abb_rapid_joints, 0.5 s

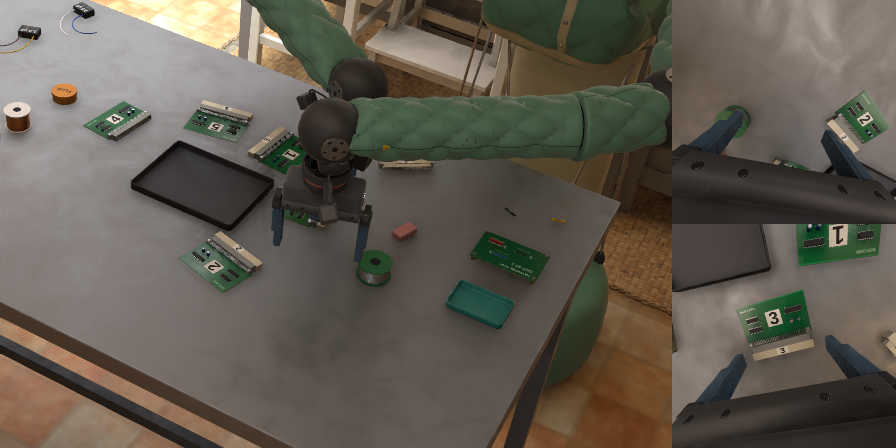R joints 91 29 -97 95 -93 88 -31, 815 -59 41, 1 -9 -100, -99 -12 0, 110. L joints 89 17 -90 66 90 -90 -109, 963 9 72, -3 -1 -100, 38 -92 0, 110. Torso joints 610. Camera 2033 610 1153, -67 -36 -65, -54 83 10
T_ROB_R: MoveAbsJ [91.3,29.2,-97.2,94.8,-92.8,87.8,-30.9], vmax, fine, tool0;
T_ROB_R: g_MoveTo 109.8;
T_ROB_L: MoveAbsJ [88.7,16.9,-89.7,65.8,89.9,-89.6,-108.5], vmax, fine, tool0;
T_ROB_L: g_MoveTo 109.7;
Set_torso [610.2];

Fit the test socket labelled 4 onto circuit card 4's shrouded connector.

T_ROB_R: MoveAbsJ [92.9,38.9,-95.6,100.8,-88.9,90.3,2.8], vmax, fine, tool0;
T_ROB_L: MoveAbsJ [88.2,29.9,-88.7,79.8,93.4,-87.8,-68.1], vmax, fine, tool0;
Set_torso [603.9];
